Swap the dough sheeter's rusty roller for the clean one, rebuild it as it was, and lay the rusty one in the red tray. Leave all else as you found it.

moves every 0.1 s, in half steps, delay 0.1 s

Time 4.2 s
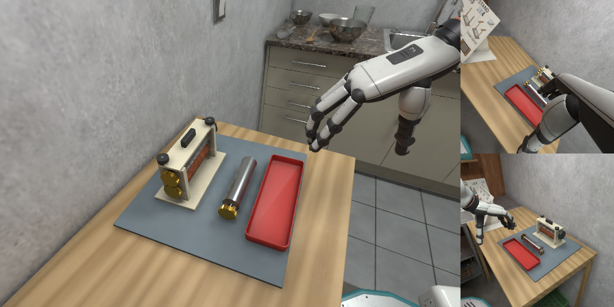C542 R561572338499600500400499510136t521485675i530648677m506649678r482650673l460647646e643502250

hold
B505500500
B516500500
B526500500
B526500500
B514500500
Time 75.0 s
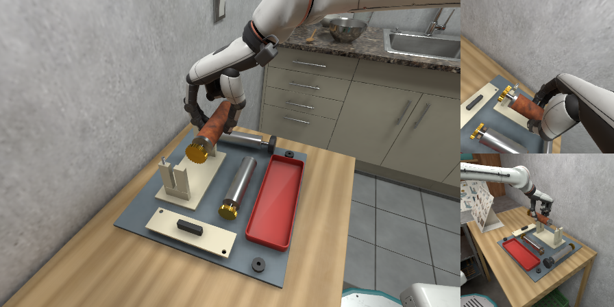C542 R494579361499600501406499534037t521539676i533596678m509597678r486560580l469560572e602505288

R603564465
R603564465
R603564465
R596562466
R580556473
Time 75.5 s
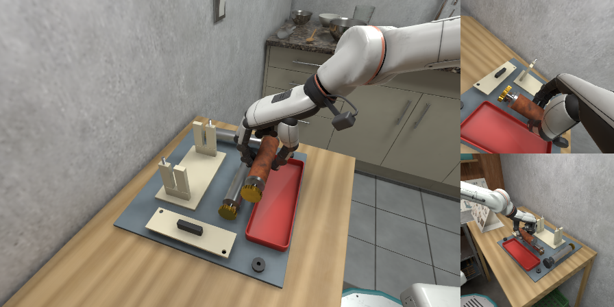C542 R521598352499600501406498534037t521539676i533596678m509597678r486560580l469560572e619500274

R552548482
R522536493
R506516500
hold
hold
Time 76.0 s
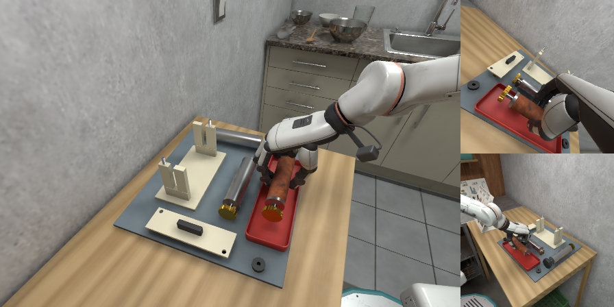C542 R531609348500600500406499534037t521539676i533596678m509597678r486560580l469560572e623500270

R501512499499500499500
R504530498
R504540498
R503536500
R501530499t503542484i498477493r500501499
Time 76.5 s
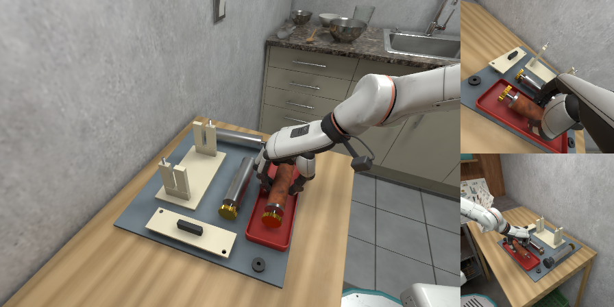C542 R531616348500600500406500534037t521539676i533596678m509597678r486560580l469560572e621500273

R501518499
R501504499
hold
hold
R501502499t502533489i498483495m500485494
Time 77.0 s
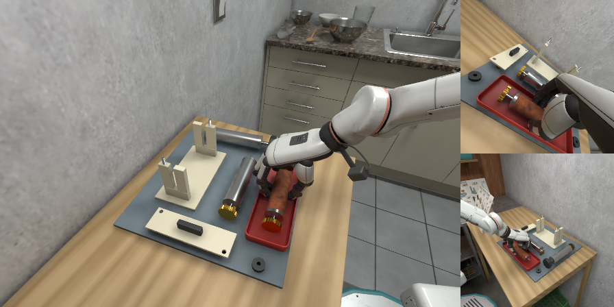C542 R531620348500600500406500534037t521538676i534596678m509597678r486561579l469560572e619500275

Rt501511498i499494499m500495499
R501500499t500499500i500501500m500501500
R499494499t500499500
R500480500t500499500i500502500m500502500
R500462500t500499500i500502500m500503500
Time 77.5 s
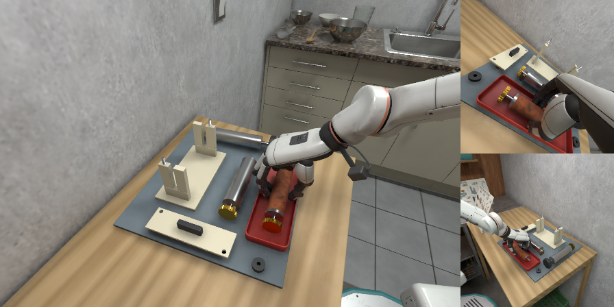C542 R531619348500600500406500534042t521535677i534598678m509598678r486561579l469560572e619500275

R500454500t500498500i500503500m500503500
R500460500t500497500i500501500m500501500r500499502l500500503
R501478499t500498500i500499500m500498500r500497509l501497507
Rm500498500r500498507l502495506
Rt501501500l501497506
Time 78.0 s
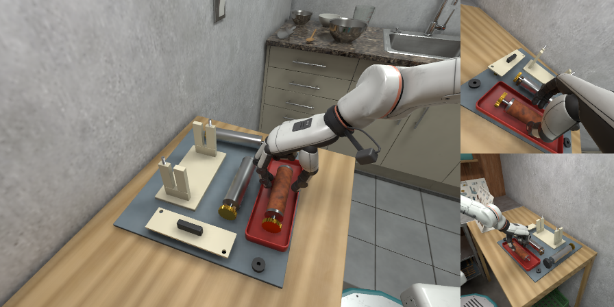C542 R531611348500600500406500534045t521533677i534599678m509600678r486558585l469558578e622500271

Rr500500503l500500504
Rl500501504
Rr500500503l501500503
R500500500r500500503
R500502500r500500503
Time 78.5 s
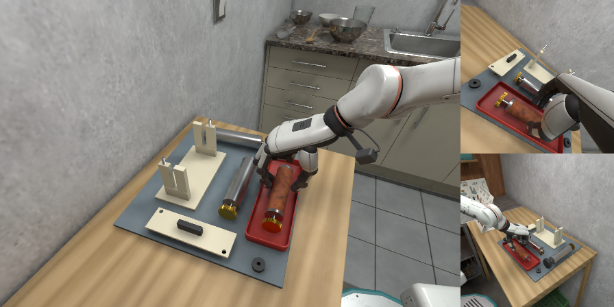C542 R531611348500600500406500534044t521534677i534599678m509599678r486558590l470556584e622500271

Rr500500503
Rr500499502
R500498500
hold
R496490502t500495500i500505500m500505500
R489474503t500489500i500511500m500511500
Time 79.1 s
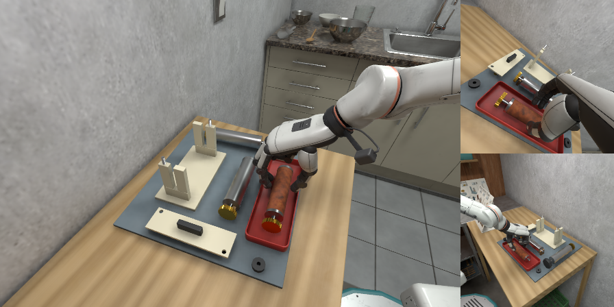C542 R531611348500600500406500534044t521534677i534599678m509599678r486557594l470556584e622500271

R462470511t500486500i500514500m500514500
R427478523i500509500m500509500
R406490528
R406494528
R429504521
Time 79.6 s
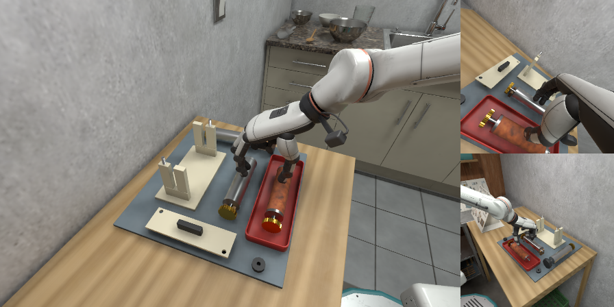C542 R517606353501600499406501534073t521519677i534613678m509614678r486557594l470556584e615501279

R459520512
R485524505
hold
hold
hold
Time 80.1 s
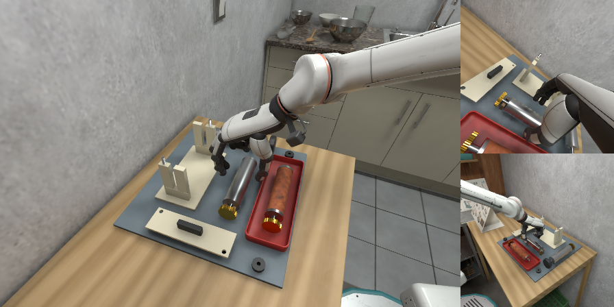C542 R506609357501600499406501534074t521519677i534613678m509614678r486557594l470556584e606503285

hold
R501510499t500504500i500497500m500497500
R501522499t500507500i500495500m500495500
R500532497i500495500m500495500
R500536497t500505500i500494500m500495500
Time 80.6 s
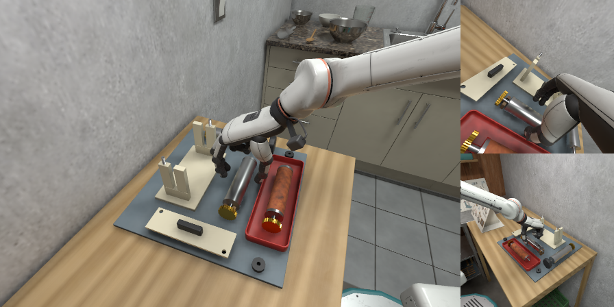C542 R506612356500600500406501534067t521522677i534611678m509611678r486557594l470556584e606503286

R501532499t500504500i500494500m500495500
R503524500t500504500i500494500m500495500
R503512500t500504500i500494500m500495500
Rt500504500i500494500m500495500
R501496499t500505500i500494500m500495500
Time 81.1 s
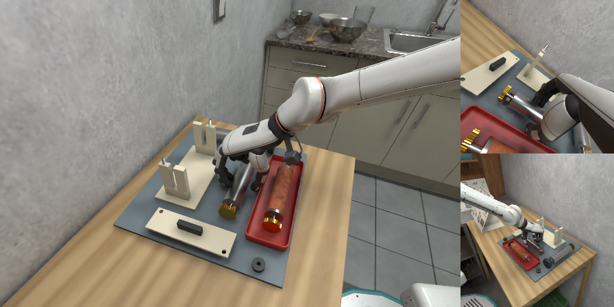C542 R506620356500600499406501534051t522529677i534601678m509603678r486557594l470556584e604504288

Rt500505500i500498500m500495500
Rt500505500m500495500
Rt500505500m500500499
Rt500501499m500501499
Rt501515496i499490498m500491497r500500498l500500499
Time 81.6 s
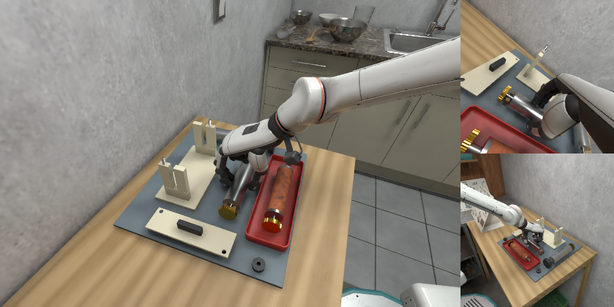C542 R506619356500600500406500534041t522536677i534598679m509599678r486557594l470556584e604504288

Rt502531490i498481495m499482494r500500496l500500496
Rt504543484i497475492m499477491r500500496l501500496
Rm499478492r500500496l501501496
Rr500500496l501501496
Rr499500496
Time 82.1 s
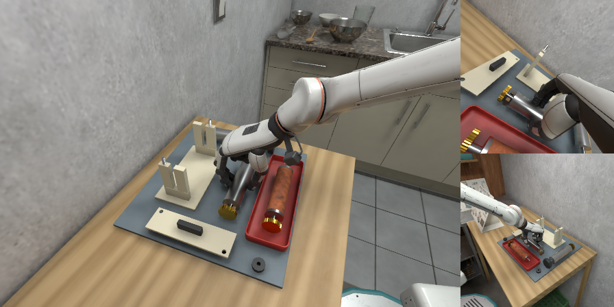C542 R506619356500600500406500534037t522538676i534596678m509597677r486557589l470556580e604504288

Rr499501496l500501497
Rr500501496l500501497
hold
Rr500501497l500501497
R503496497
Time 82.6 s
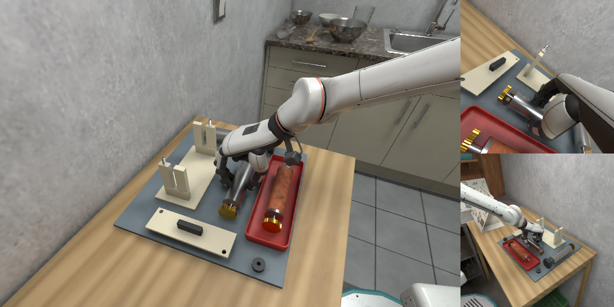C542 R506619356500600500406500534037t522538676i534596678m509597677r486558583l470558575e604504288

Rr499502498l500501498
hold
hold
R501476499t504541485r500502499
R500452500
R492416503
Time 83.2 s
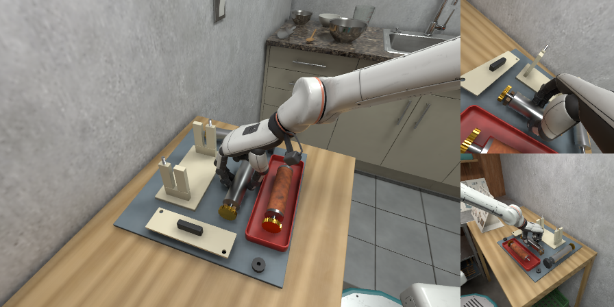C542 R506619356501600500406501534037t522539676i534596678m509597678r486560580l469559572e604504288

R479396508
R454384515
R432390524
R415406530
R407420534
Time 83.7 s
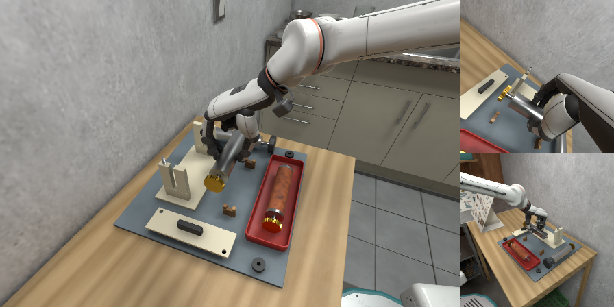C542 R497593360501600500406501534037t522538676i534596678m509596678r486561579l469559572e604504287

R411432532
R420446527
R443478521
R464512513
R485530505
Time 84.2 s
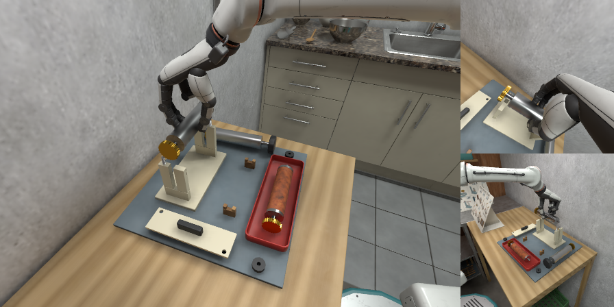C542 R474580368502600499406502534037t522538676i534596678m509596678r486561579l469559572e587513298

R496528499
R503514497
hold
hold
R503490500501500501500
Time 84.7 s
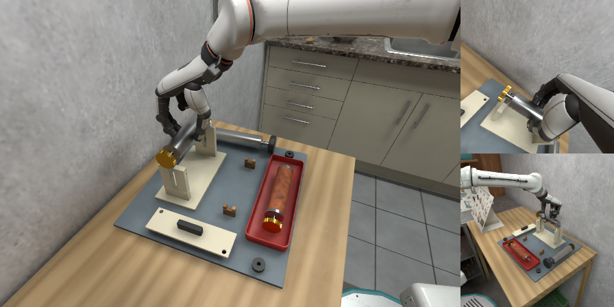C542 R472587368501600499406501534037t522538676i534596678m509596678r486561579l469559572e586514299

hold
hold
R501496499503500500500
R501500499
R501504499503500500500
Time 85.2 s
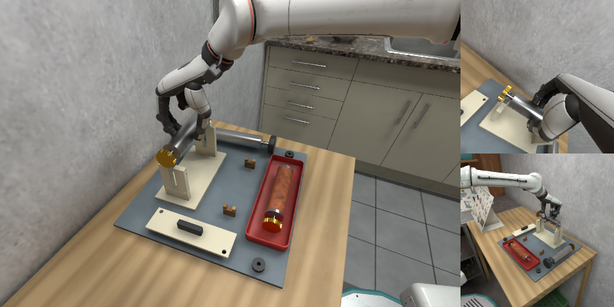C542 R472587369500600501406500534037t522538676i534596678m509596678r486561579l469559572e586514298

R501504499
R503504497
R503504497
R501504499
R501504499
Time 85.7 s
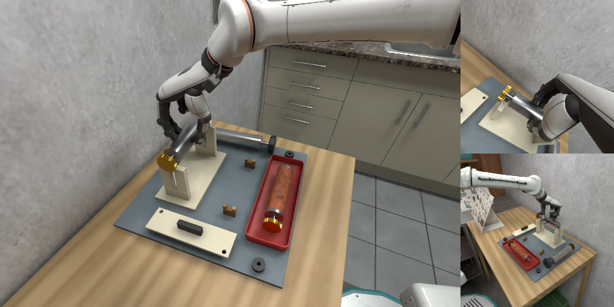C542 R472590369501600502406500534037t522538676i534596678m509596678r486561579l469559572e586514298

R504504498
R504504498
R501504499
R501504499
R501504499
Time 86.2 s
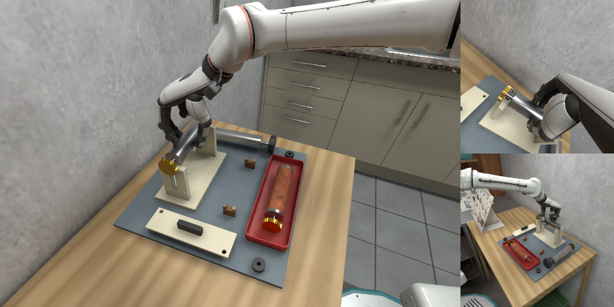C542 R472593369501600502406500534037t522538676i534596678m509596678r486561579l469559572e585514299

R503502497
R503500497
hold
hold
hold
R501510499
